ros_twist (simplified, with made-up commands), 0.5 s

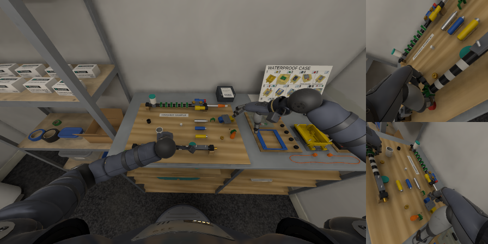R 481 -283 202, 0 0 -100, 83 56 0, 96, tips 15 -12 123, 21 106 124, 4 106 125, -13 107 122, -28 104 102. L 439 84 59, 2 22 -98, -100 2 -2, 14, tips 15 -27 124, 15 -66 125, 6 -45 63, -10 -43 56, -22 -42 51. Base. Head 0 50. Camera 127 0 630, 64 0 -77, 0 -100 0

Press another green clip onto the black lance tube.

right_twist: {linear: {x: 0.000, y: 0.000, z: 0.000}, angular: {x: 0.00, y: 0.00, z: 0.00}}
right_gripper: {position: 0.096}
right_thumb: {thumb_x: 0.000, thumb_y: 0.000, thumb_z: 0.000}
right_index: {index_x: 0.000, index_y: 0.000, index_z: 0.000}
right_middle: {middle_x: 0.000, middle_y: 0.000, middle_z: 0.000}
right_ring: {ring_x: 0.000, ring_y: 0.000, ring_z: 0.000}
right_little: {little_x: 0.000, little_y: 0.000, little_z: 0.000}
left_twist: {linear: {x: -0.004, y: 0.003, z: -0.024}, angular: {x: 0.01, y: -0.01, z: 0.02}}
left_gripper: {position: 0.000}
left_thumb: {thumb_x: 0.012, thumb_y: -0.076, thumb_z: -0.051}
left_index: {index_x: 0.018, index_y: 0.074, index_z: -0.057}
left_middle: {middle_x: 0.000, middle_y: 0.000, middle_z: 0.000}
left_ring: {ring_x: 0.001, ring_y: 0.000, ring_z: 0.002}
left_little: {little_x: 0.000, little_y: 0.000, little_z: 0.000}
cmd_vel: {linear: {x: 0.000, y: 0.000}, angular: {z: 0.000}}
head: {pan: 0.00, tilt: 0.00}
